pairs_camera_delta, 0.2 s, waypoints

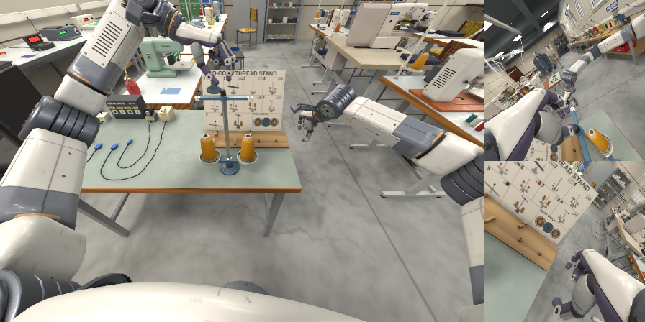R 245 -109 660, 0 67 74, 0 -74 67, 41, tips 15 8 117, 15 86 118, 6 44 74, -9 41 66, -22 39 59. L -57 -228 441, 33 70 64, -94 22 25, 21, tips 19 -30 124, 24 -68 126, 7 -65 126, -10 -40 66, -21 -39 60. Camera 559, 0 -67 -74

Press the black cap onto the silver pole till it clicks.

R: position x=+0 y=+1 z=+0 grip=+1 thumb thumb_x=+0 thumb_y=+0 thumb_z=+0 index index_x=+0 index_y=+0 index_z=+0 middle middle_x=+0 middle_y=+0 middle_z=-1 ring ring_x=+0 ring_y=+0 ring_z=-1 little little_x=+0 little_y=+0 little_z=+0 | L: position x=+0 y=+0 z=+1 grip=+17 thumb thumb_x=+48 thumb_y=-40 thumb_z=-23 index index_x=+3 index_y=-60 index_z=-14 middle middle_x=-1 middle_y=-59 middle_z=-2 ring ring_x=-4 ring_y=-27 ring_z=+48 little little_x=-4 little_y=-7 little_z=+29
